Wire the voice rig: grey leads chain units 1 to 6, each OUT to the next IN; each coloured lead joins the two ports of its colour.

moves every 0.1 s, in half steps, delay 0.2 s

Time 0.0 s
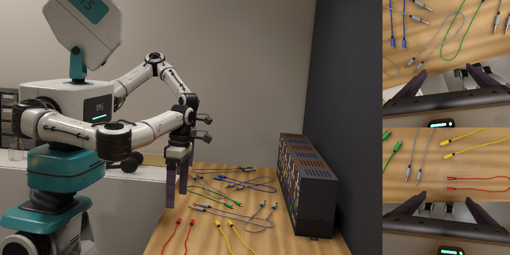C510 R496617598500600500474500403128e456559535 L501617687500600500474500404128e464520745

hold
R492494495
R481484486
R461466473
R438448459
R424438449e451452436
R419432445e442438437 Le500500500
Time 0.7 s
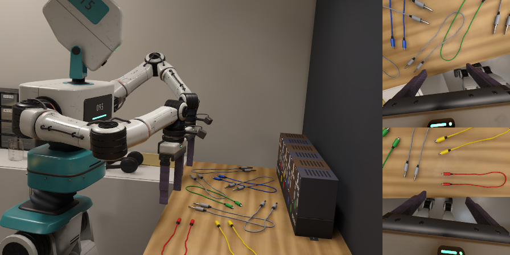C510 R487609592501600500474500403128e451556528 L501617687500600500474500404128e464520745

R416430445e435436440
R415432443e428448444
R415428443e424454449
R415430443e416454455
R419434445e417464461
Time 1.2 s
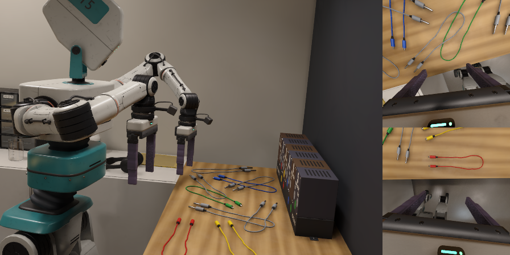C510 R464591577501600500474501403128e432541512 L501617687500600500474500404128e464519745

R423438452e424478468
R439450461e443490478
R461468473
R481482486
hold
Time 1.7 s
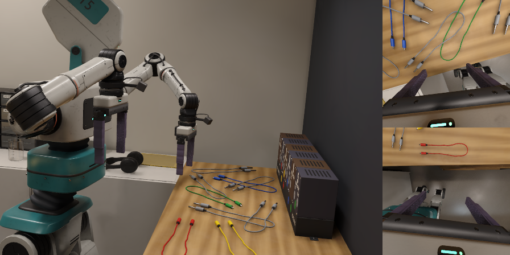C510 R447576566501600500474500403128e413536504 L501617687500600500474500403128e464520745

hold
R500500500
L502500499
L507498500498502497500
L519496500496504491500
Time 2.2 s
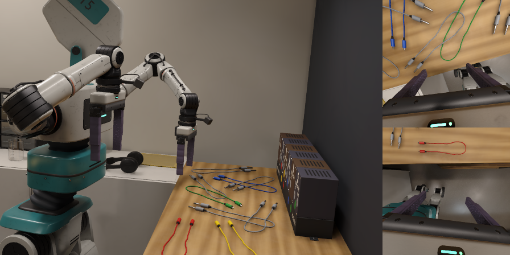C510 R446575565500600500474500403128e413536504 L501617687500600500474500404128e464520745

L532494498496506486500
L546488497492508481500e488500510
L557480496491510475500e481502515
L567474497489512469500e477508520
L578466495489516464500e475512524
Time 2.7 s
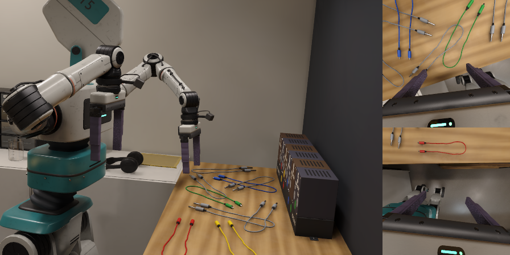C510 R446575565500600500474500403128e413535504 L511614686515599493467499406128e461520748

L584454493489520457500e473514525
L589442490490522452500e470516527
L588430488491526446500e470522527
L587416486493528442500e468530531
L581400481494532439500e469534530
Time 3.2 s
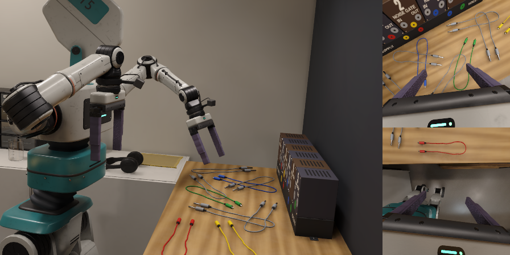C510 R446575565500600500474500403128e413535504 L535600684551583477450507414128e453525755

L571388477497534433500e471538526
L556376473501536428500e473548527
L536364464505540423500e476554525
L519352459510542417500e481556522
L500358460515542414500e488560518
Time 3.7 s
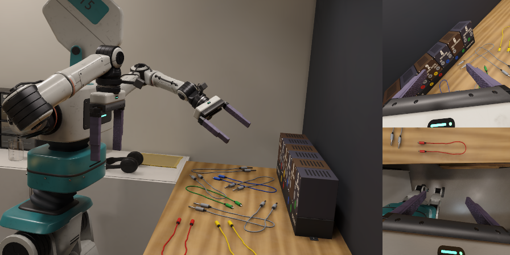C510 R446575565500600500474500403128e413536504 L552567677579538452439544434128e446535762

L486380468521536415500e493564514
L474404471524532415500
L460424464529532417500
L442446452532534417500
L430470443536534417500
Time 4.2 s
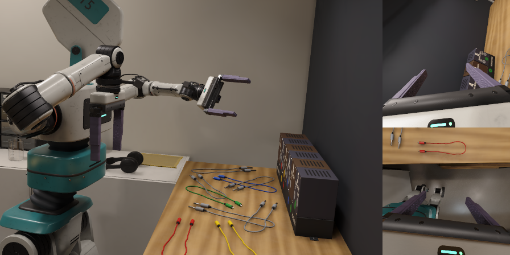C510 R446575565500600500474500403128e413535504 L546536667567489426478592467128e444550765

L421496434538536416500e530558490
L416522430541538416500e537546483
L413544428544538417500e541542478
L413570433546540420500e542532477
L420590440550542422500e550526470
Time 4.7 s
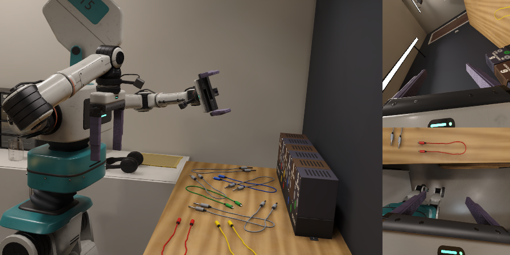C510 R446575565500600500474500403128e413535504 L524538649523484404550587498128e453564761

L430604450551544424500e550518470
L443618463552544426500e552510466
L458624480554544429500e553504463
L473624496555546433500e553496461
L493620514558544438500e550486463
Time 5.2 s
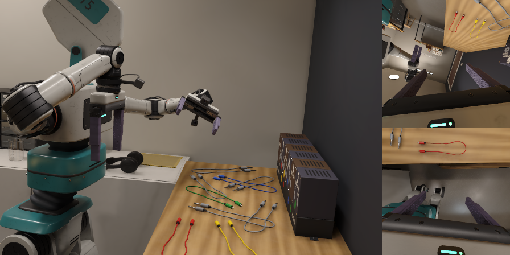C510 R446575565500600500474500403128e413535504 L506567637485529406595531495128e466569752

L509610532558542443500e547480462
L525594546559540447500e544478462
L538576554558536450500e541474461
L548558562557532456500e535472465
L554538568556528461500e532466465
